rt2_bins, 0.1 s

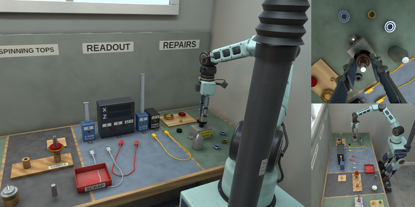R 551 -219 116, 0 0 -100, -93 38 0, 34. Base. Camera -348 456 621, 84 -39 -38, -41 -91 3

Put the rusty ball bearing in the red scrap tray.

0 129 128 129 128 128 170 212 128 128 128
